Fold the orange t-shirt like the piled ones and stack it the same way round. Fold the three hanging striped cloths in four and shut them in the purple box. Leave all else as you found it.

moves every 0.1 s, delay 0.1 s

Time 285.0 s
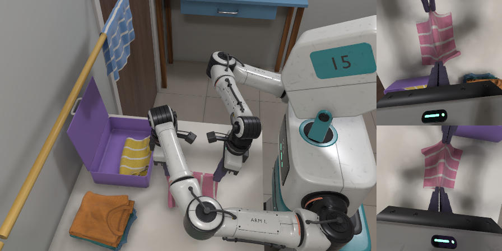C548 R526740413473596504512500599004e532679485 L487740418504600500488500401002e512686349

R499480505500495501500e508482509 L498480499500495501500e503483500
R498480507501494501500 L497480498500494501500e505480499
R497480510501492502500 L497480498501492502500e504483498
R497481512501490502500 L497481498501489503500
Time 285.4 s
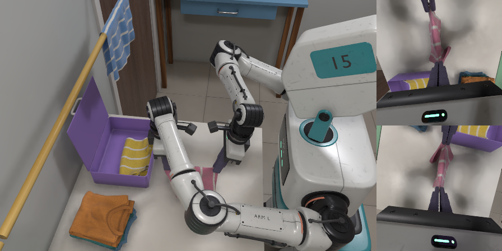C548 R526731416471596502503499600004e536674490 L487730417502600501496501400002e514679349

R496482513501489503500 L497482498501488502500
R495484513502489503500 L497484498501489502500
R495486514502488503500 L496487498502489503500
R494488515502488503500e512494520 L496488498502488504500
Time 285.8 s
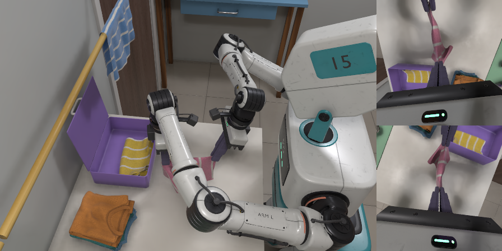C548 R524723422467594498486497599004e539673498 L485723416498600503514503401002e515675347

R493490516503488504500e516489521 L497489499502487504500
R493490517503488504500e515495521 L498490500503487504500
R492491518504487504500 L498490500504487504500
R491491518504486505500 L497491501504487505500
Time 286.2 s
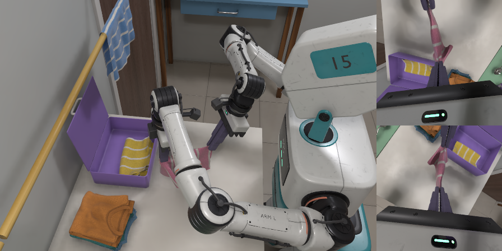C548 R521718429463593495468492594004e546671507 L484718416491599506533509406002e516672344

R490491518504486505500 L498492501503486505500
R489492519504487505500 L498493502504486505500
R489493518505487505500 L498493502504487505500
R488494517506487505500 L499494502505487505500
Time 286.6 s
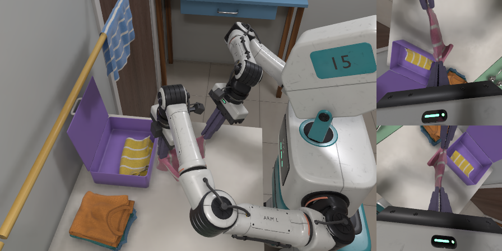C548 R516714438456589492447482583004e551675516 L483714417481598509553518417002e517670341

R488494518506487505500 L499494502505487505500
R487494518506487506500 L499494503505487506500
R486494519506487506500 L499494504506487506500
R485495519507487506500 L499495505506487506500
